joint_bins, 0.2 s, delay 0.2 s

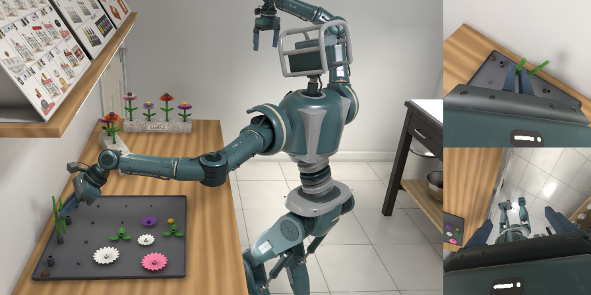R joints 160 15 -131 67 -26 108 -143, 395 -132 485, 0 0 -100, 0 -100 0, 110. L joints 97 110 -94 69 -122 54 41, 223 881 155, 21 69 -69, 96 -29 0, 9. Torso joints 387. Base. Camera -841 1236 899, 66 -61 -45, -66 -75 4

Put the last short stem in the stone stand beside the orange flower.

128 128 128 128 128 128 128 255 124 128 130 154 125 136 139 0 128 128 128 128
